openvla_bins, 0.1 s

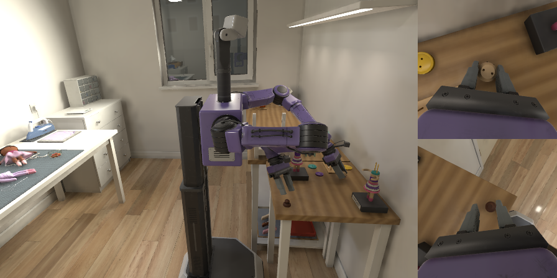R 343 225 1094, 32 94 -13, -86 23 -45, 39. L 674 177 1259, 50 87 -2, -61 33 -72, 40. Base. Camera 1482, -5 -93 -37

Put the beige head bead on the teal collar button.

128 128 128 128 128 128 105 125 129 126 128 141 134 81 128 128 128
